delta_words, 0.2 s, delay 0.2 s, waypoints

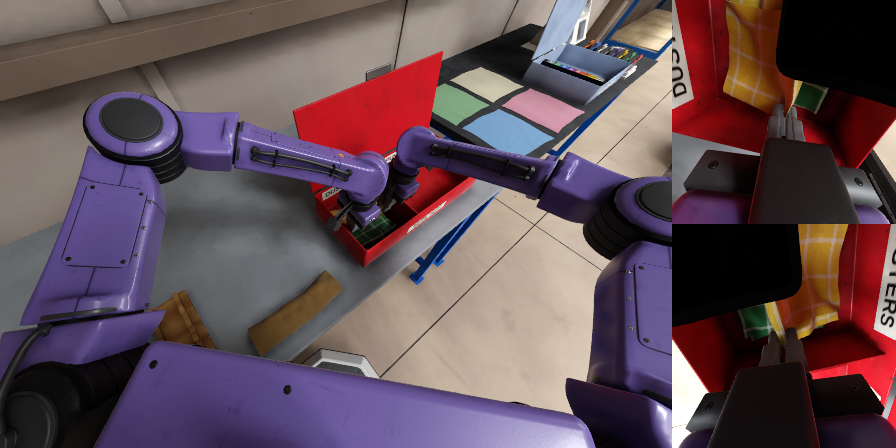R 136 528 420, -15 99 5, -61 -13 78, 10. L 45 527 351, -5 99 12, 61 13 -78, 4. Base. Head 9 56. Camera 600, 0 83 56, 100 0 0

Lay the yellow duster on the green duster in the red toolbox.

R right 7 down 12 near 9 tipaway 1 close 4 L right 7 down 12 near 10 tipaway 1 close 4 B500500499 E500499
